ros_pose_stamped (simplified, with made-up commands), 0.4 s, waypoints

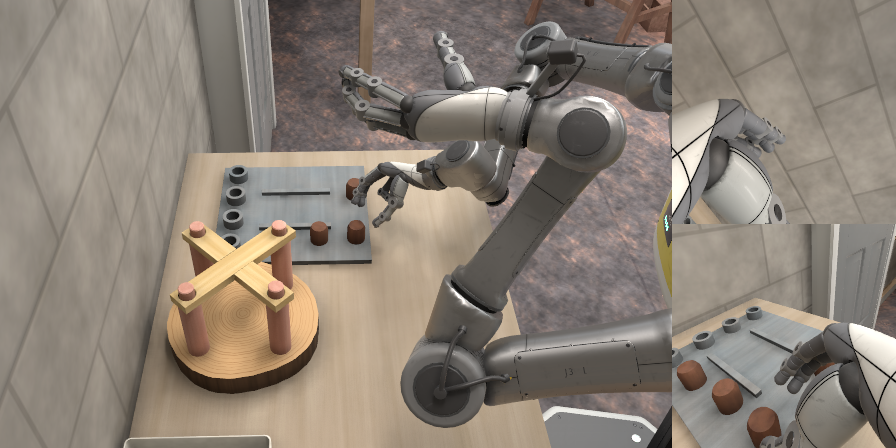R 602 -260 80, 52 37 -77, 57 -82 0, 53, tips 13 16 134, 26 85 136, 7 85 135, -11 44 71. L 551 50 605, 57 -82 11, -81 -53 24, 104, tips 9 10 133, 25 -112 135, 6 -113 135, -11 -113 131. Camera 514 771 1024, 11 -72 -69, -99 -15 0
right_pose: {position: {x: 0.6022, y: -0.2596, z: 0.0801}, orientation: {x: -0.897, y: -0.283, z: -0.324, w: 0.102}}
right_gripper: {position: 0.0527}
right_thumb: {thumb_x: 0.0130, thumb_y: 0.0165, thumb_z: 0.1337}
right_index: {index_x: 0.0258, index_y: 0.0853, index_z: 0.1358}
right_middle: {middle_x: 0.0072, middle_y: 0.0854, middle_z: 0.1353}
right_ring: {ring_x: -0.0107, ring_y: 0.0438, ring_z: 0.0709}
left_pose: {position: {x: 0.5507, y: 0.0495, z: 0.6055}, orientation: {x: 0.625, y: -0.234, z: 0.613, w: 0.424}}
left_gripper: {position: 0.1037}
left_thumb: {thumb_x: 0.0088, thumb_y: 0.0099, thumb_z: 0.1331}
left_index: {index_x: 0.0249, index_y: -0.1125, index_z: 0.1348}
left_middle: {middle_x: 0.0065, middle_y: -0.1125, middle_z: 0.1353}
left_ring: {ring_x: -0.0114, ring_y: -0.1132, ring_z: 0.1313}

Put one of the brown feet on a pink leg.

right_pose: {position: {x: 0.6019, y: -0.2620, z: 0.0756}, orientation: {x: -0.896, y: -0.279, z: -0.330, w: 0.101}}
right_gripper: {position: 0.0529}
right_thumb: {thumb_x: 0.0131, thumb_y: 0.0157, thumb_z: 0.1346}
right_index: {index_x: 0.0258, index_y: 0.0850, index_z: 0.1357}
right_middle: {middle_x: 0.0072, middle_y: 0.0851, middle_z: 0.1352}
right_ring: {ring_x: -0.0107, ring_y: 0.0437, ring_z: 0.0707}
left_pose: {position: {x: 0.5513, y: 0.0502, z: 0.6049}, orientation: {x: 0.624, y: -0.233, z: 0.613, w: 0.424}}
